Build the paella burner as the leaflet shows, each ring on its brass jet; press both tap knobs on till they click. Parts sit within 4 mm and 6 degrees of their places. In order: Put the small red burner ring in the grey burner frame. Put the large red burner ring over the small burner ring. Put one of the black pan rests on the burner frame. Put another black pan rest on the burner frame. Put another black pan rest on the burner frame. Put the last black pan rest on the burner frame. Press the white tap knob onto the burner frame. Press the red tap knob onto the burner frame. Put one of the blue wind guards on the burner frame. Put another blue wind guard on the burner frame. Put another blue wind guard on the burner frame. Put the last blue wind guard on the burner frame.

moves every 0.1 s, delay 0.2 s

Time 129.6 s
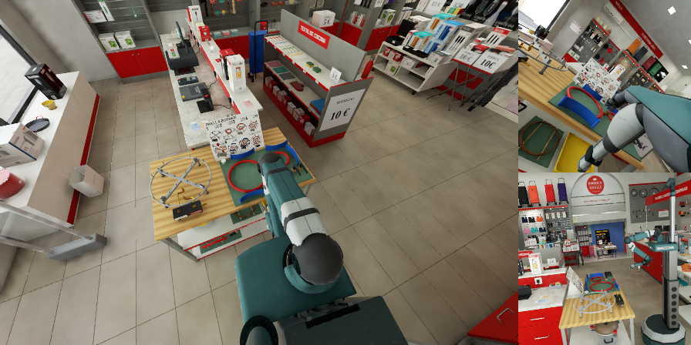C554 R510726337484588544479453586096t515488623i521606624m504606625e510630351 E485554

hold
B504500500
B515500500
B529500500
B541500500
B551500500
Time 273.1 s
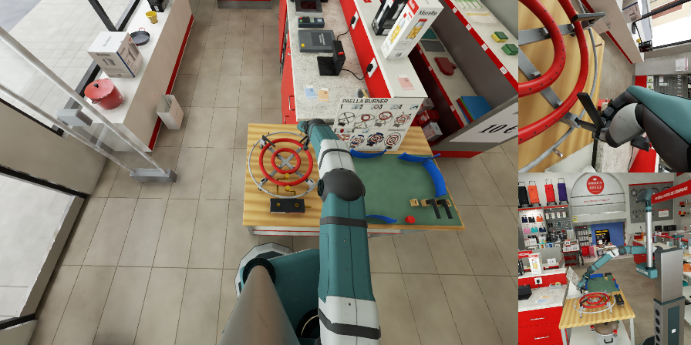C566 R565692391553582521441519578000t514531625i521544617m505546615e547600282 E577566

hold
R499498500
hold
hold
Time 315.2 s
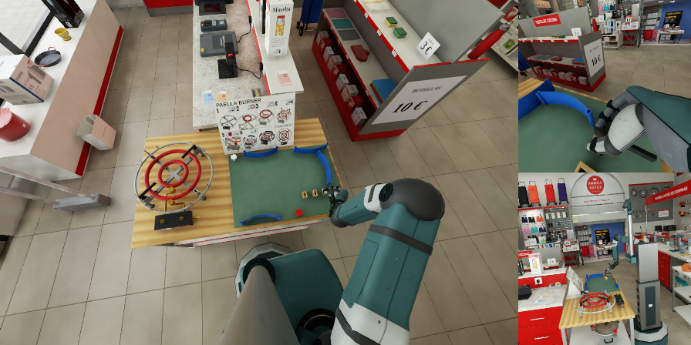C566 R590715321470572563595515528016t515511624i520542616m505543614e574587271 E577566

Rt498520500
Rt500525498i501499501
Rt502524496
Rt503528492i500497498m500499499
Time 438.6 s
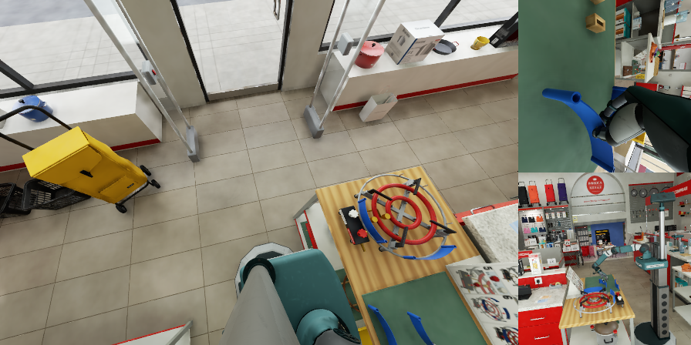C566 R660713169482575564420526446000t515533624i521544618m504544615e620611175 E577566

R521481542511471486500
R520481542511471487500
R518482542510471487500
R516482541510471487500
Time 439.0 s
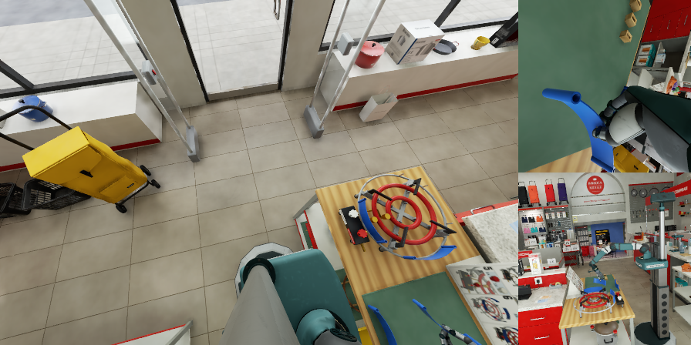C566 R667704184472570566449547428000t515533624i521544618m504544615e621602183 E577566

R514482541509470488500
R513482542509469489500
R511482543508469489500
R509482543507469489500
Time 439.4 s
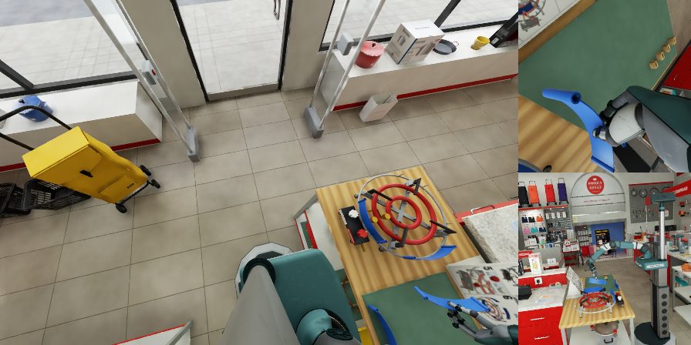C566 R674696203456567559495564423000t515533624i521544618m504544615e621593195 E577566

R508481543507469489500
R507481543506469490500
R506482544506469490500
R504482544505469490500
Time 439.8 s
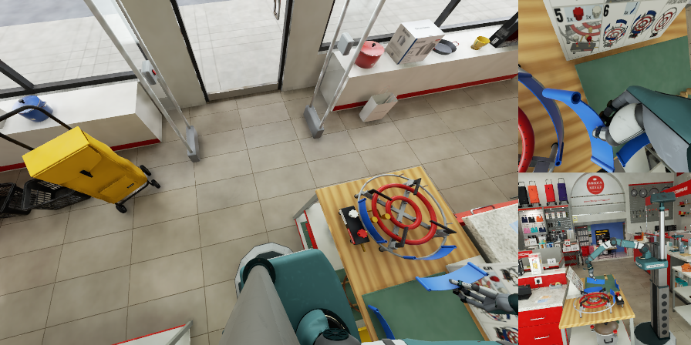C566 R678689222442570542539569440000t515533624i521544618m504544615e618585207 E577566

R502481544505469490500
R502481545504469489500
R500481546504468489500
R499481546503468489500
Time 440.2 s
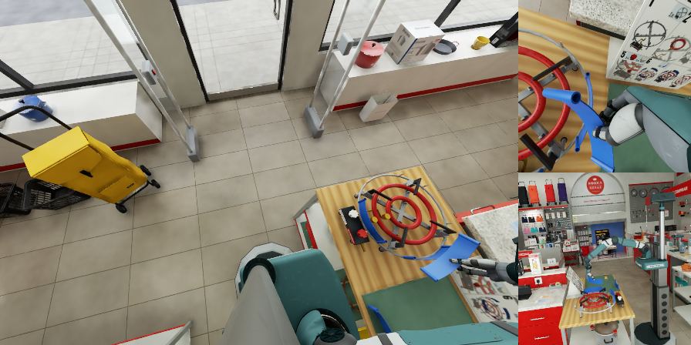C566 R680681241438576519571564472000t515533624i521544618m504544615e614579217 E577566

R498481547502468489500
R496482547502468489500
R495481548501469489500
R493482548501469488500
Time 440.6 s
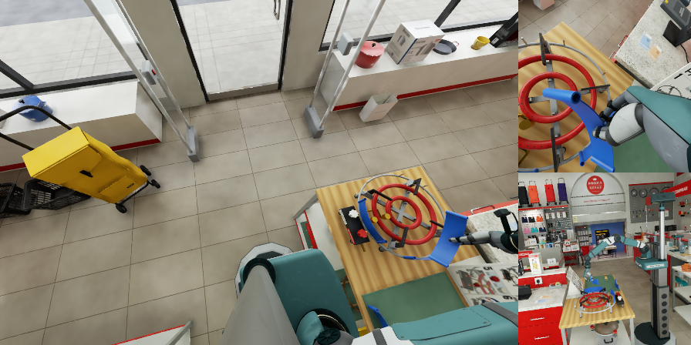C566 R680673260449586494585551515000t515533624i521544618m504544615e609574226 E577566

R492482549501469487500
R490481549500469487500
R489481550500469487500
R488482551499470486500
